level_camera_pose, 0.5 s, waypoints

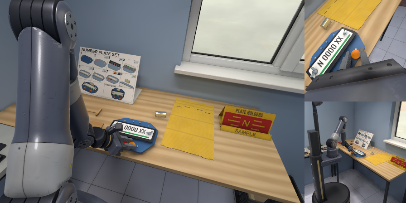R -63 563 438, 66 65 38, 50 0 -87, 29. Base. Camera 1426, 3 60 80, 100 -5 0
R484641359566565538550500413029 B500500500

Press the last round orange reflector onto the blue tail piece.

R485641359566565538550500413000
